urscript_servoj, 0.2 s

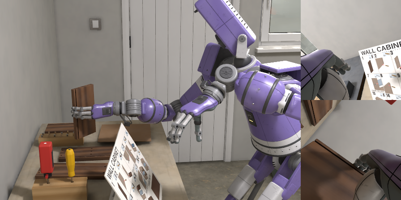R joints 50 33 -16 101 -30 -46 -29, 652 -379 215, 53 -85 -1, 85 53 0, 96, tips 15 -19 119, 22 112 120, 5 111 124, -12 111 119. L joints 118 77 -69 126 55 -82 62, 517 323 324, 25 7 -97, -93 -25 -26, 96, tips 15 12 123, 21 -106 124, 4 -106 125, -13 -107 122. Torso joints 391. Base. Camera 1053 1329 791, -37 -88 -29, -92 39 -1
servoj([0.8739, 0.5681, -0.2836, 1.7689, -0.5182, -0.8024, -0.5136]) # right
rq_move(0) # right
set_thumb([0.015, -0.019, 0.119]) # right
set_index([0.022, 0.112, 0.120]) # right
set_middle([0.005, 0.111, 0.124]) # right
set_ring([-0.012, 0.111, 0.119]) # right
servoj([2.0539, 1.3432, -1.2016, 2.2002, 0.9537, -1.4317, 1.0840]) # left
rq_move(0) # left
set_thumb([0.015, 0.012, 0.123]) # left
set_index([0.021, -0.106, 0.124]) # left
set_middle([0.004, -0.106, 0.125]) # left
set_ring([-0.013, -0.107, 0.122]) # left
set_torso([0.391])
set_base([0.000, 0.000, 0.0000])

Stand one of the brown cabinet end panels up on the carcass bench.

servoj([0.8741, 0.5685, -0.2840, 1.7715, -0.5172, -0.8039, -0.5154]) # right
set_thumb([0.011, -0.002, 0.123]) # right
set_index([0.021, 0.101, 0.123]) # right
set_middle([0.004, 0.100, 0.126]) # right
set_ring([-0.012, 0.105, 0.121]) # right
servoj([2.0535, 1.3451, -1.2016, 2.2002, 0.9543, -1.4303, 1.0829]) # left
set_base([0.000, -0.035, 0.0395])
